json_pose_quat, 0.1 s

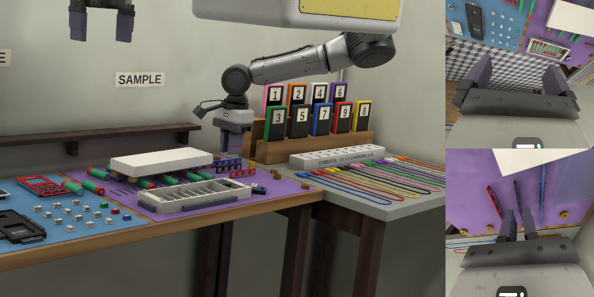R 440 -374 62, 0 0 -100, 100 -7 0, 16. L 420 51 333, 0 0 -100, 0 -100 0, 94. Base. Camera -563 778 405, 65 -73 -22, -73 -68 9
{"right": {"position": [0.440, -0.374, 0.062], "rotation": [0.001, 0.732, 0.681, -0.001], "gripper": 0.016}, "left": {"position": [0.420, 0.051, 0.333], "rotation": [0.000, 1.000, 0.000, 0.000], "gripper": 0.094}, "base": [0.000, 0.000, 0.000]}

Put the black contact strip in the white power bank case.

{"right": {"position": [0.441, -0.374, 0.039]}}
